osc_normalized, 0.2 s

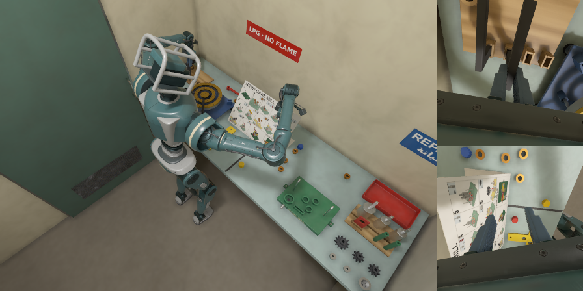R 415 -379 1173, 0 0 -100, -95 -33 0, 46. L 507 494 992, -7 0 -100, -3 -100 0, 12. Base. Camera -354 -753 2153, 37 42 -83, 73 -69 -2

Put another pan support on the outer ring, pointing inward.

[0.000, 0.000, 0.000, 0.000, 0.000, 0.000, 0.16, 0.001, -0.082, 0.222, -0.001, -0.013, -0.257, 1.00, 0.000, 0.000, 0.000]
